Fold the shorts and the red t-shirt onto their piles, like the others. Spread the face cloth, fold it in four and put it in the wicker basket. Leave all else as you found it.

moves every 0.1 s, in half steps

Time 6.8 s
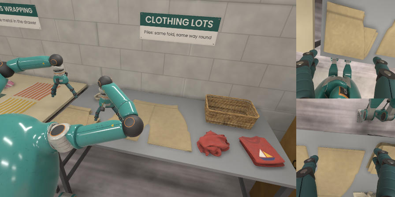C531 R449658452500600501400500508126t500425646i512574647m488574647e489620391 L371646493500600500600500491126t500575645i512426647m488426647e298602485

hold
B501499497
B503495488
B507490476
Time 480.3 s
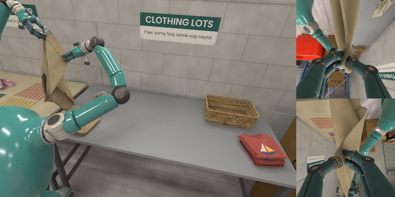C531 R386582490413544522477502403000t500485645i512501646m488500646e471609435 L362554496570570485523498597000t500505645i512489647m488488646e284575486

hold
hold
hold
hold
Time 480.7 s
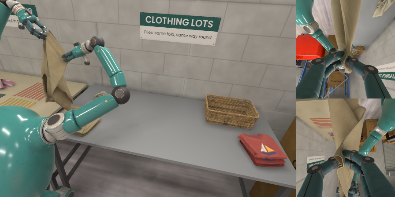C531 R386582490413544522477502403000t500485645i512501646m488500646e471609435 L362554496570570485523498597000t500505645i512489647m488488646e284575486

hold
hold
hold
hold
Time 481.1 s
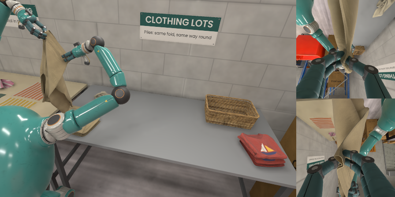C531 R386582490413544522477502403000t500485645i512501646m488500646e471609435 L362554496570570485523498597000t500505645i512489647m488488646e284575486

hold
hold
hold
hold
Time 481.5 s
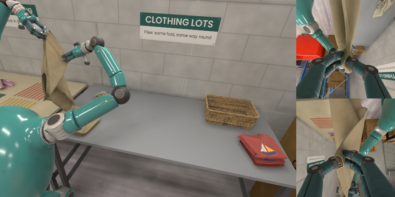C531 R386582490413544522477502403000t500485645i512501646m488500646e471609435 L362554496570570485523498597000t500505645i512489647m488488646e284575486

hold
hold
hold
hold
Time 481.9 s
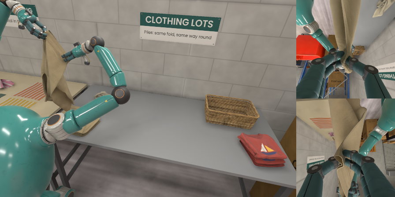C531 R386582490413544522477502403000t500485645i512501646m488500646e471609435 L362554496570570485523498597000t500505645i512489647m488488646e284575486

hold
hold
hold
hold
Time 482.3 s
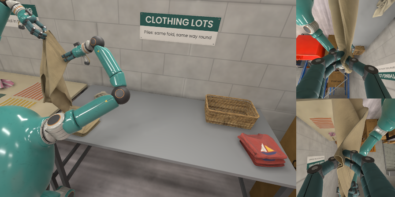C531 R386582490413544522477502403000t500485645i512501646m488500646e471609435 L362554496570570485523498597000t500505645i512489647m488488646e284575486

hold
hold
hold
hold
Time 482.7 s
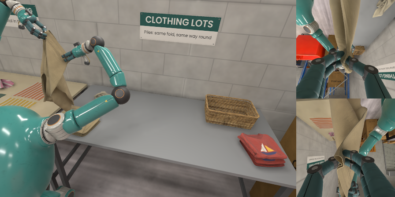C531 R386582490413544522477502403000t500485645i512501646m488500646e471609435 L362554496570570485523498597000t500505645i512489647m488488646e284575486

hold
hold
hold
hold
